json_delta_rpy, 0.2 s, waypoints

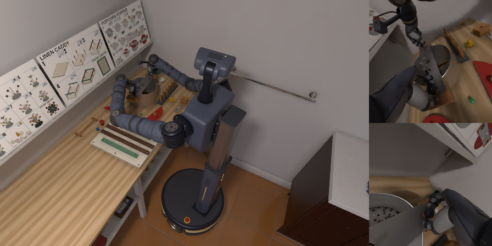R 701 -283 1000, 0 0 -100, 79 -62 0, 30, tips 15 24 124, 23 69 125, 5 69 125, -10 43 56, -22 41 51. L 635 -35 998, 0 0 -100, -38 93 0, 30, tips 15 -24 124, 26 -69 126, 7 -70 126, -10 -41 56, -22 -42 51. Base. Camera -334 761 2090, 36 -56 -75, -79 -60 7

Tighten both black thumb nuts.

{"right": {"position": {"x": -0.1, "y": -1.0, "z": -0.2}, "rotation": {"roll": 0.0, "pitch": 0.0, "yaw": 20.5}, "grip": 0.39, "thumb": {"thumb_x": -0.3, "thumb_y": -3.5, "thumb_z": -0.4}, "index": {"index_x": 0.5, "index_y": 3.7, "index_z": -0.2}, "middle": {"middle_x": 1.0, "middle_y": 3.0, "middle_z": 0.0}, "ring": {"ring_x": 0.0, "ring_y": -2.0, "ring_z": 6.0}, "little": {"little_x": 1.0, "little_y": -2.0, "little_z": 5.0}}, "left": {"position": {"x": -1.5, "y": -1.5, "z": 0.8}, "rotation": {"roll": 0.0, "pitch": 0.0, "yaw": 20.0}, "grip": 0.39, "thumb": {"thumb_x": 0.2, "thumb_y": 3.4, "thumb_z": 0.0}, "index": {"index_x": -2.0, "index_y": -5.0, "index_z": -1.0}, "middle": {"middle_x": -1.0, "middle_y": -3.0, "middle_z": -1.0}, "ring": {"ring_x": 0.0, "ring_y": 1.0, "ring_z": 6.0}, "little": {"little_x": 1.0, "little_y": 2.0, "little_z": 5.0}}}
